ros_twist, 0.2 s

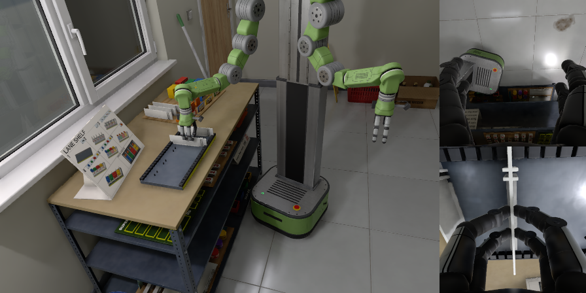R 556 -288 67, 2 -2 -100, 95 32 1, 0, tips 18 -8 145, 18 7 146, -18 7 146, -18 -7 146. L 212 528 167, 0 0 -100, 97 26 0, 126, tips 18 74 147, 18 -74 147, -18 -74 147, -18 74 147. Base. Camera 1516 787 957, -61 -56 -56, -62 78 -10

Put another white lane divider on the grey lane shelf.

right_twist: {linear: {x: -0.003, y: 0.005, z: 0.002}, angular: {x: 0.00, y: 0.00, z: 0.00}}
right_gripper: {position: 0.000}
right_thumb: {thumb_x: 0.000, thumb_y: -0.061, thumb_z: 0.035}
right_index: {index_x: 0.000, index_y: 0.100, index_z: 0.055}
right_middle: {middle_x: 0.000, middle_y: 0.107, middle_z: 0.064}
right_ring: {ring_x: 0.000, ring_y: -0.104, ring_z: 0.059}
left_twist: {linear: {x: 0.000, y: 0.000, z: 0.000}, angular: {x: 0.00, y: 0.00, z: 0.00}}
left_gripper: {position: 0.126}
left_thumb: {thumb_x: 0.000, thumb_y: 0.000, thumb_z: 0.000}
left_index: {index_x: 0.000, index_y: 0.000, index_z: 0.000}
left_middle: {middle_x: 0.000, middle_y: 0.000, middle_z: 0.000}
left_ring: {ring_x: 0.000, ring_y: 0.000, ring_z: 0.000}
cmd_vel: {linear: {x: 0.000, y: 0.000}, angular: {z: 0.00}}
